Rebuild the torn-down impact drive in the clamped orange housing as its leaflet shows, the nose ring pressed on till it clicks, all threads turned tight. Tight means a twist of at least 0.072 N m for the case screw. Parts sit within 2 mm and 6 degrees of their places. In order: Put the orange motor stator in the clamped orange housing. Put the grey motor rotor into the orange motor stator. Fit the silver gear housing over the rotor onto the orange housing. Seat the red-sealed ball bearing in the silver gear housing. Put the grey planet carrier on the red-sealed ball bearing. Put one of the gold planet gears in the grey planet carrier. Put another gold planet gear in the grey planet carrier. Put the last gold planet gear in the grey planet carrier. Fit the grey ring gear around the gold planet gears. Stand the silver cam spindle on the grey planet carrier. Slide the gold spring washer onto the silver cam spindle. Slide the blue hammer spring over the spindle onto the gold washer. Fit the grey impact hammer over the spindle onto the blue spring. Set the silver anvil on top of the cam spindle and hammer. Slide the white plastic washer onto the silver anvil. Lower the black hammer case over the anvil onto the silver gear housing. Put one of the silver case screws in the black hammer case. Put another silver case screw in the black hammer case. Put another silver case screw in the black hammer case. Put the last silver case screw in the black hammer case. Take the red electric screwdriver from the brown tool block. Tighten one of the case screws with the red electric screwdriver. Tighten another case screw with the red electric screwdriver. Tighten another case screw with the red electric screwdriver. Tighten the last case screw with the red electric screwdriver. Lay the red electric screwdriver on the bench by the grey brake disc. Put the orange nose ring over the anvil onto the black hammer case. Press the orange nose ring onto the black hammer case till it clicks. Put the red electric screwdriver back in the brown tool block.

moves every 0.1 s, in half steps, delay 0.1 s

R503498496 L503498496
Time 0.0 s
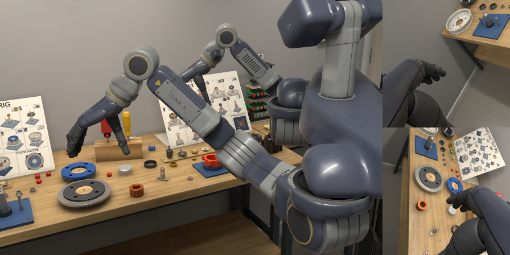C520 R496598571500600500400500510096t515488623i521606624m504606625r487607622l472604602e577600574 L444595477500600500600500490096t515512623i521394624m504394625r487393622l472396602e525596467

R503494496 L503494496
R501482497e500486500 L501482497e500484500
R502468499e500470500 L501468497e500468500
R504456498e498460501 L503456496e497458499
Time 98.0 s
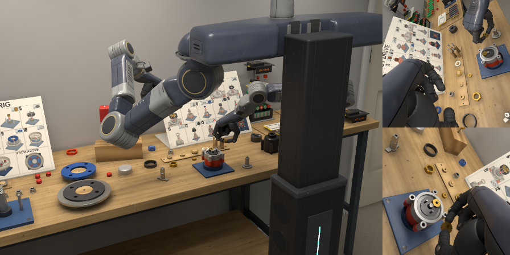C520 R526656625499600500411500545004t518533606i518559608m506545564r490542557l479541552e629608618 L464613615500600500426500432016t517475606i517431607m506456575r490460566l479461559e445607539

R449498482e449510512
R474498489501498502500
hold
R504498498501500502500
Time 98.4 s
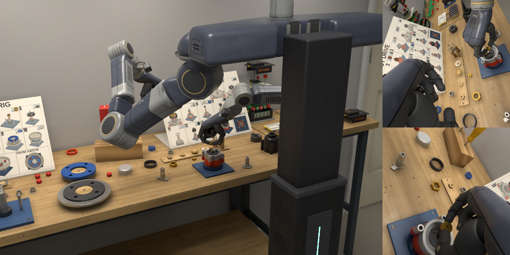C520 R514656621499600500410499543004t518533606i518559608m506545564r490542557l479541552e617610621 L464613615500600500426500432016t517475606i517431607m506456575r490460566l479461559e445607539

hold
hold
hold
hold
R503500501
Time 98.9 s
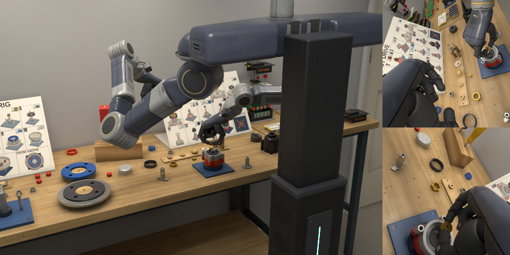C520 R514656621498600500410498543004t518533606i518559608m506545564r490542557l479541552e617610621 L464613615500600500426500432016t517475606i517431607m506456575r490460566l479461559e445607539

hold
hold
hold
R501510497
R503522496501500502500
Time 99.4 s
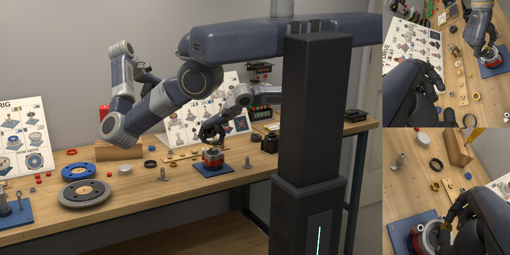C520 R514656621498600500410498543004t518533606i518559608m506545564r490542557l479541552e617610621 L464613615500600500426500432016t517475606i517431607m506456575r490460566l479461559e445607539

R503526496
R503524496
R504522498
R502520499
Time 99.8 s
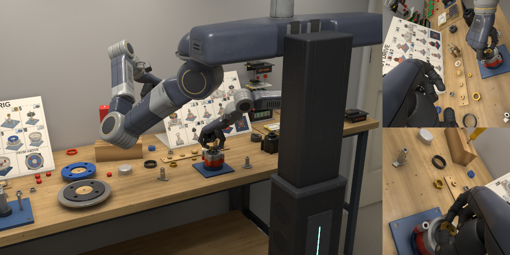C520 R515661621498600501410498543004t518533606i518559608m506545564r490542557l479541552e618613618 L464613615500600500426500432016t517475606i517431607m506456575r490460566l479461559e445607539

R502512499
hold
hold
hold
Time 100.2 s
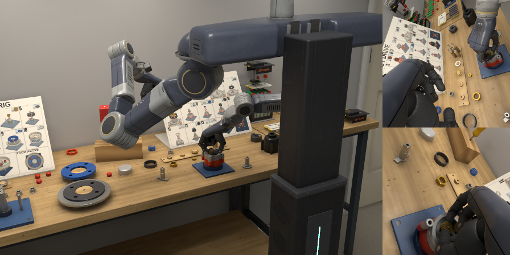C520 R515664621498600501410498543004t518533606i518559608m506545564r490542557l479541552e618614617 L464613615500600500426500432016t517475606i517431607m506456575r490460566l479461559e445607539

Rt500501500i500497499 L515520510500498500500
Rt501500500i500499500 L528542521
Rt500498500i500502500 L540558531500496500500
Rt500497500i500503500 L545568537
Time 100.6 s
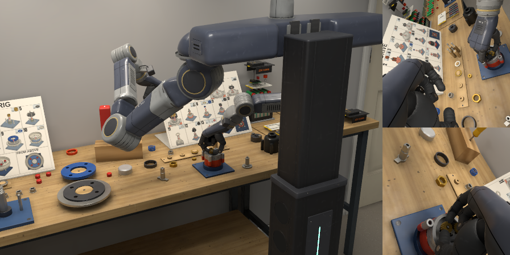C520 R515664621498600501410498543005t518532607i518560608m506545564r490542557l479541552e618614617 L467618618500600500427500432016t517475606i517431607m506456575r490460566l479461559e447609539

R502498499t500496501i500504499 L548574537500496500500
R502496499t499496500i499505500m500499503r500500502l500499502 L548576537501494502500
R501492497i499504500m500499505r500498503l500499503 L548576537503494501500
R501486497t499499499m500499507r500499506 L549574539502494499500e527520512
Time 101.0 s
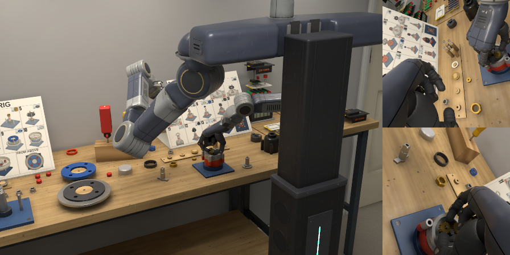C520 R515664621498600501410498543011t518528607i518564608m506544565r490542558l479540552e618614617 L477634626500600499430500429016t517475606i517431607m506456575r490460566l479461559e454616542

R502468499m500500506l500499505 L549574539e524516514
R504448503m500500504r500500504e499476523 L546574538500496500500e526516518
R518436515500492500500m500500503l501500504 L546574538501494502500e529514520
R536434533500484500500r500500502 L546574538503494501500e529512520
